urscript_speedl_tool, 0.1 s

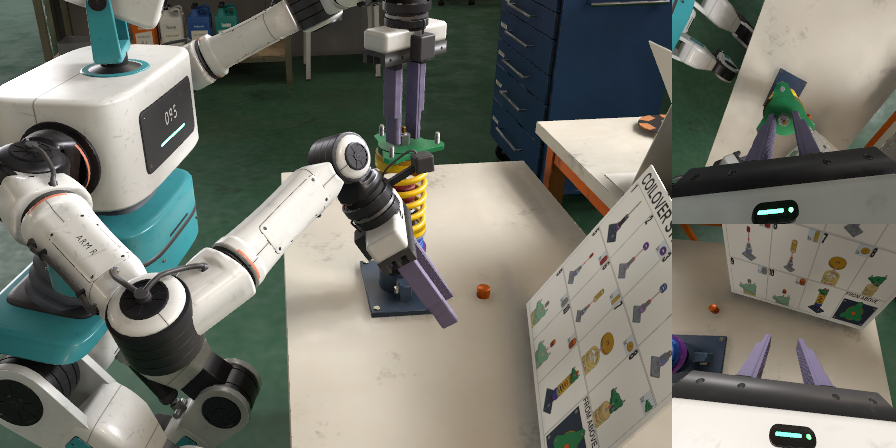R 138 548 805, 54 84 -1, -3 1 -100, 48. L 98 382 1038, 0 100 0, 76 0 65, 31. Base. Camera 670, -1 46 89, 100 2 0

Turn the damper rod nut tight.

speedl(in_tool([0.000, 0.000, 0.000, 0.00, 0.00, 0.00]), a=5) # right
rq_move(160) # right
speedl(in_tool([0.000, 0.000, 0.000, 0.00, 0.00, -0.31]), a=5) # left
rq_move(194) # left
set_base([0.000, 0.000, 0.00])
